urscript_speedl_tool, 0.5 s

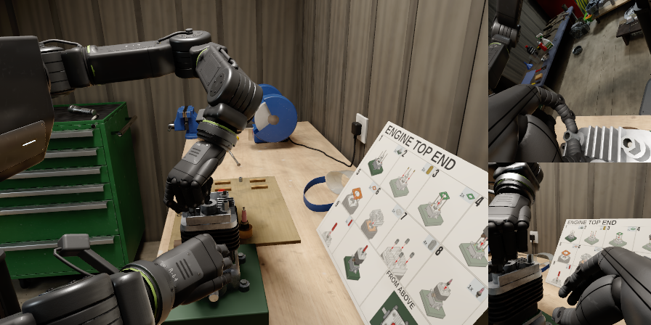R -73 288 398, -4 63 78, 87 -36 34, 11, tips 13 27 105, 18 51 105, 3 51 105, -10 52 102, -23 53 92. L -95 275 510, 0 100 1, 71 -1 71, 1, tips 16 -28 90, 20 -46 93, 6 -38 53, -9 -35 47, -18 -35 43. Base. Camera 462, -1 35 94, 100 4 0

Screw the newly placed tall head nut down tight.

speedl(in_tool([0.000, 0.000, 0.000, 0.00, 0.00, 0.00]), a=5) # right
rq_move(221) # right
set_thumb([0.000, 0.000, 0.000]) # right
set_index([0.000, 0.000, 0.000]) # right
set_middle([0.000, 0.000, 0.000]) # right
set_ring([0.000, 0.000, 0.000]) # right
set_little([0.000, 0.000, 0.000]) # right
speedl(in_tool([0.001, 0.000, 0.000, 0.00, 0.00, 0.07]), a=5) # left
rq_move(255) # left
set_thumb([0.000, 0.000, 0.000]) # left
set_index([0.000, -0.002, 0.001]) # left
set_middle([0.000, 0.000, 0.000]) # left
set_ring([-0.001, -0.003, 0.000]) # left
set_little([0.000, 0.000, 0.000]) # left
set_base([0.000, 0.000, 0.000])
